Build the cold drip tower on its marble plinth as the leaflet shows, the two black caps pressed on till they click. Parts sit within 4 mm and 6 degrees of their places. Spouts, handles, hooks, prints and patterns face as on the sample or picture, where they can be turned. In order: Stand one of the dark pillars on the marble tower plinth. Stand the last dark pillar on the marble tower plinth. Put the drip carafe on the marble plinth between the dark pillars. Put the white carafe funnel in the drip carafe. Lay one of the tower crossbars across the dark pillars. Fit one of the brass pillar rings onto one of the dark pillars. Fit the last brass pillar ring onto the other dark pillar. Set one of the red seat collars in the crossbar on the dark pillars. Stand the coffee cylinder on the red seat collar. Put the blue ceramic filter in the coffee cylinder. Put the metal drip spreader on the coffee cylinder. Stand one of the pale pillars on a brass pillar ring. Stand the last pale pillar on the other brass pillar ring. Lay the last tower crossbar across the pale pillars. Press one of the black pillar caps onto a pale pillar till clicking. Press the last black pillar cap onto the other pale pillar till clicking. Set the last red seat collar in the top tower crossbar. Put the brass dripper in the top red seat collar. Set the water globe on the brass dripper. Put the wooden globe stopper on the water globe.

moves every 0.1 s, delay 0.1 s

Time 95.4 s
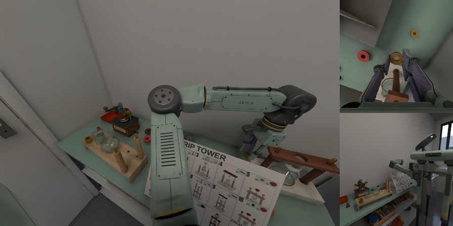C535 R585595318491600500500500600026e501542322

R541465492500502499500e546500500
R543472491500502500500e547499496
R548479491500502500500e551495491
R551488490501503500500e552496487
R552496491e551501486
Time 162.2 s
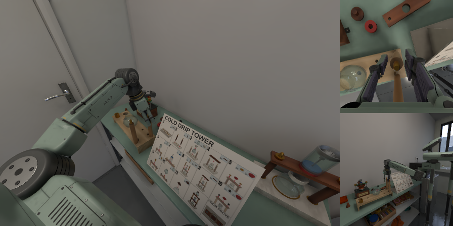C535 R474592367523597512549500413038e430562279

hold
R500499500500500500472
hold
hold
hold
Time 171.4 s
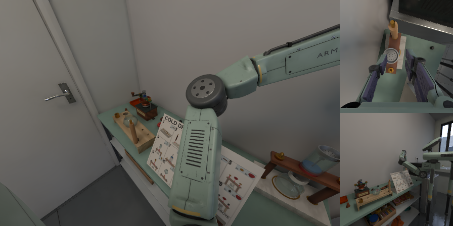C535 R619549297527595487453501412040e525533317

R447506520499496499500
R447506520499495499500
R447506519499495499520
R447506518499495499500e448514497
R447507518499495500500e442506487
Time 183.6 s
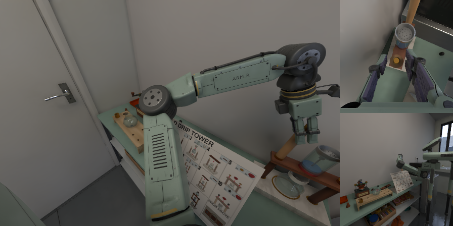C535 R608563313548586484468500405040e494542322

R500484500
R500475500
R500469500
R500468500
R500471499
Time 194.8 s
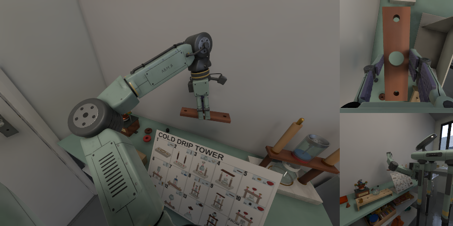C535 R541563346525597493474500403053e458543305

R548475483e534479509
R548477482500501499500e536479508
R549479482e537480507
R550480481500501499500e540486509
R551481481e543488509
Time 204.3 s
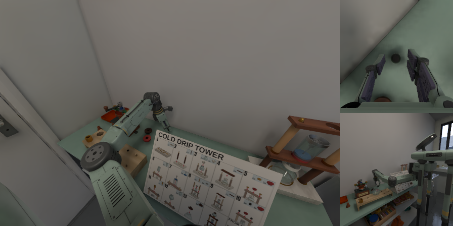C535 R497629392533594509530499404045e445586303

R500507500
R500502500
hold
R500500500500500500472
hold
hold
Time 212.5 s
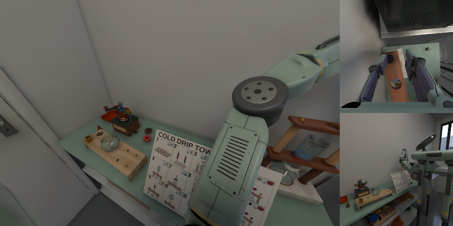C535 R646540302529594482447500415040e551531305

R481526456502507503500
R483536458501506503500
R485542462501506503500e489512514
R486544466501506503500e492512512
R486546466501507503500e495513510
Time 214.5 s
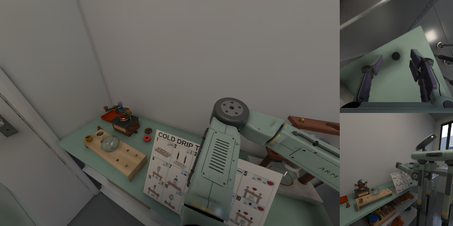C535 R622622245515597479419500442060e547551318

hold
R500507500500501500500
R500515500500501500478e503501499
R500521500e504500498
R500521500e503498498
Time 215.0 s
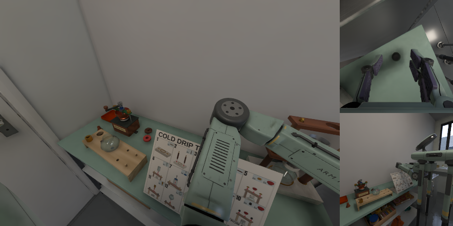C535 R622625245515597479418500443060e547551318

R499518500e503498498
R500513501e502497498
R500507501e501499499
R500502500e500499499
hold
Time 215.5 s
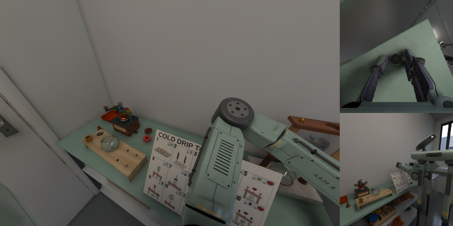C535 R622633245515597479418500443038e549550317

R500500500500500500472
R500500500
hold
hold
hold
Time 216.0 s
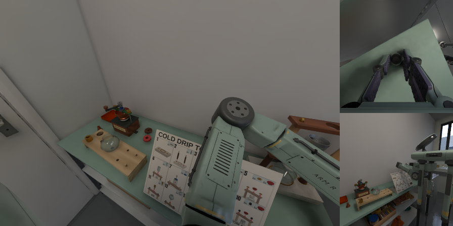C535 R622633245515597479418500443025e549550317

hold
R500499500
R500492500
R500482501
R500469505500499500500
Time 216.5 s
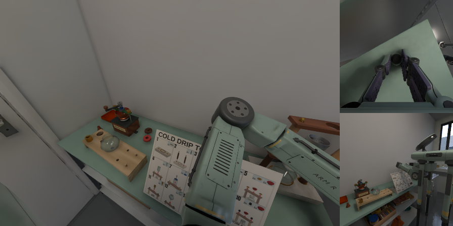C535 R622631245515597479418500443022e548550317

R499460512500498500500e483483501
R497455522500496500500e476482503
R495456529500494501500e473493508
R494455535500493501500e472501511
R494455537500492501500
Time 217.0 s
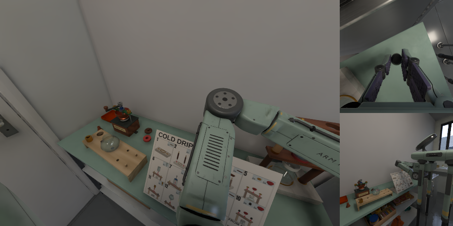C535 R621612253516597480421501438022e539543319

R494455536500491500500
R495455534500491500500
R495453534500492501500e485498502
R494453533500492501500e488500502
R494454533501492501500e488492498
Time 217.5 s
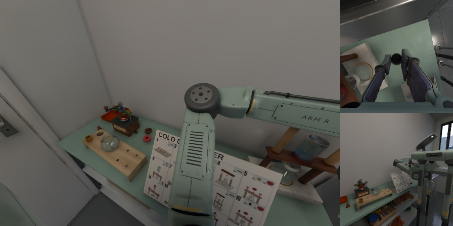C535 R618590270519597482431500428022e526541321

R494453533501492500500e487484494
R494453532500492500500
R494453534500491500500
R494454534500491500500
R494456536501491500500
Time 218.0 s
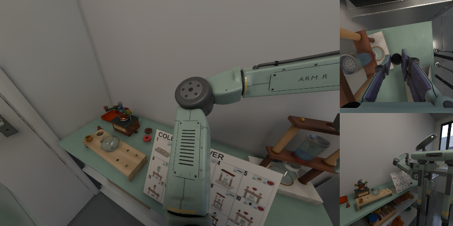C535 R615563289521597485443500418022e520535319

R493460539501491501500
R492464542500490500500e497485491
R492475544500488500500e495489493
R492488543501488500500e494495497
R494501532501491500500e494501501
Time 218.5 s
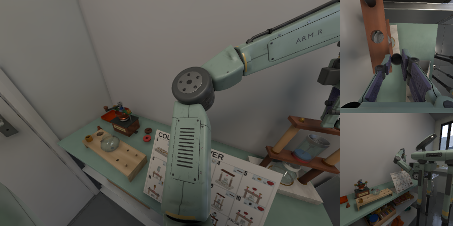C535 R611543310523597489459499409022e518528315

R497507521501494500500e494503503
R499507509e496503502
hold
hold
hold
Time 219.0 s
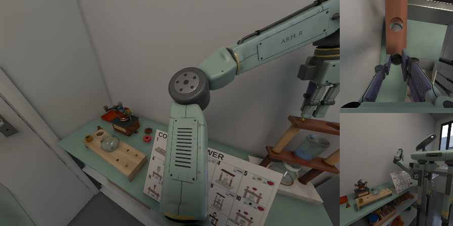C535 R609544319524597492468500405022e515529315

R500502500
R500505500
R500508500
R500509500
R501509501
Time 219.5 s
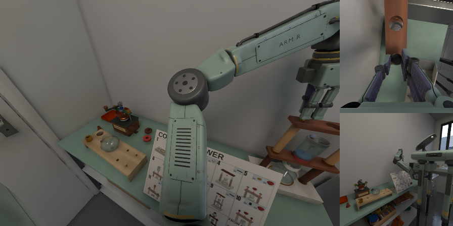C535 R609546319524597492468500405022e515529316

R501509501
R501510501
R501510501
R501510502
R503513502
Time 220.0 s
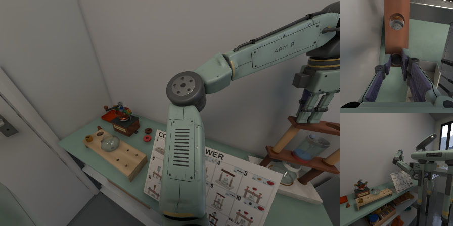C535 R609550320525597492468501405022e514532318

R503513502
hold
hold
R501507501
R500501500500500500518
R500500500
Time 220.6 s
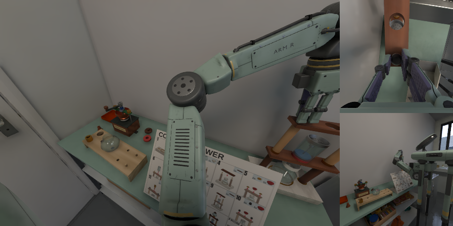C535 R609550320525597492468500405022e514532318

hold
R499499499
hold
hold
R500498500
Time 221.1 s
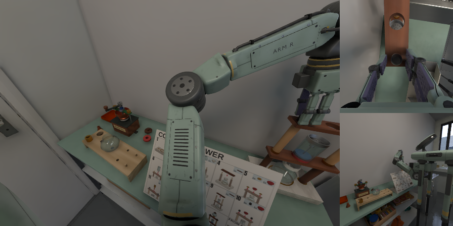C535 R609550320525596492468500405041e514532318

R500491500
R500483500e506490494
R500480499e508488493
R499483500e505491494
R493491502500499500500e496496497
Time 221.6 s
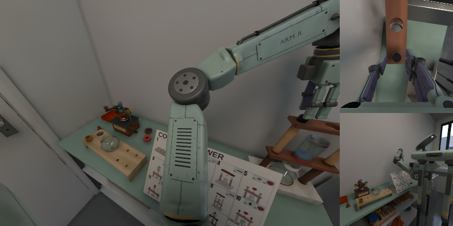C535 R609543319525597492467500405041e515529316

R485500504e485501501
R472509507499497500500e470506505
R461514511499496500500e459510506
R453518515500495500500e451513505
R450520516500494500500e450515502
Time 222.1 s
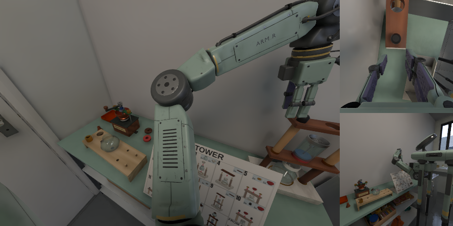C535 R598545322525596492471500404041e504530316

R449522517500494501500e450518499
R450523517499494501540e453519497
R450525518499494501540e454520495
R452525518500494501540e456521492
R453526518500494501538e459522490
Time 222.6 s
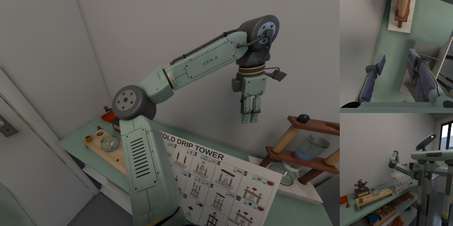C535 R569558332526596495483500401052e478540316

R452527519500494501500e459521486
R453527518500494500500e459510478
R453528519500494500500e461509476
R453528518500494501500e465516479
R453528519499494501500e470521482
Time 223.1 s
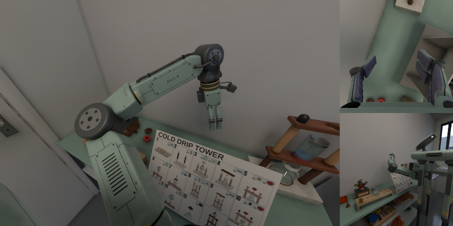C535 R545572342527596499494500400086e456549307

R453528519499493501500e472523482
R452528518500493500500e472513475
R452528518501494500500e474506472
R451527518500494501500e477507474
R453526518500494501500e482514481
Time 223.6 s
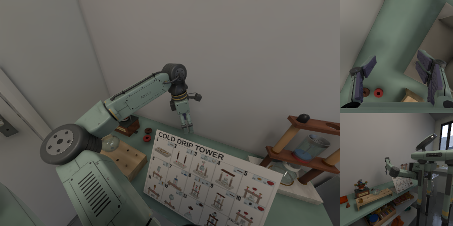C535 R520587351527596501505500400086e441557295

R452527518500494501500e483516481
R453527517500494500500
R453526517500494500500
R453527518500494501500
R453527518501494501500e491513487
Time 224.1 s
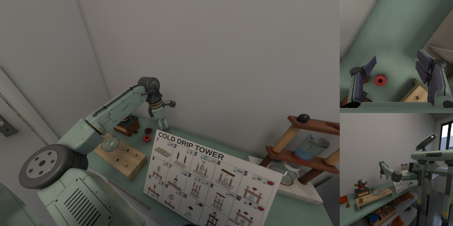C535 R494601361526596503516499401086e432566286

R453528518501493501500
R453529517500493500500
R458530515500495500500
R462530514500495501500
R473524510e498509496
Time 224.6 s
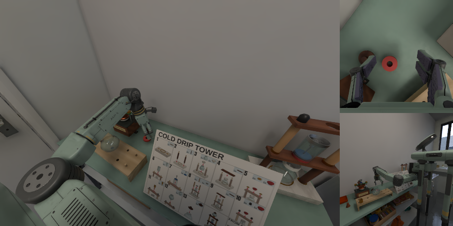C535 R473614369526596506526499403086e429575281

R483517507501498501500
R492508503
R498503501500499500500
hold
hold
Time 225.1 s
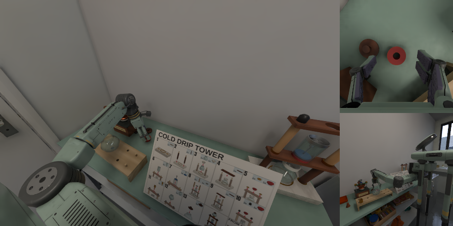C535 R464623372525597507529500404086e428578280

R501505500
R501510499501500501478
R501514499
R501514500500500500500
R500512500
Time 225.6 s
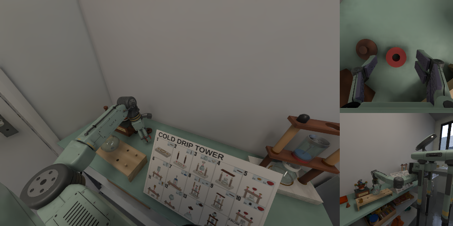C535 R465627372524597508529501404079e428580280

R500510500
R500506500
hold
hold
R500499500500500500472
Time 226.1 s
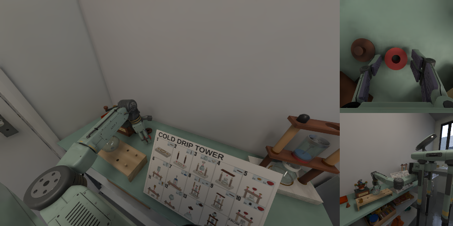C535 R465630372525597508529500404064e428583280

hold
hold
hold
hold
hold
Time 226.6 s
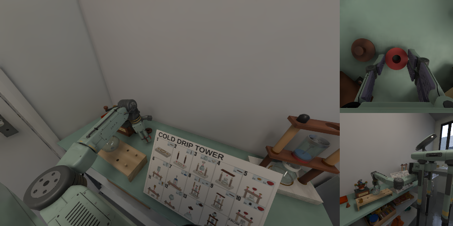C535 R465630372525597508529500404049e428583280

R500499500
R500492500
R501482500e500488501
R506471498500501500500e501481502
R514463495500502500500
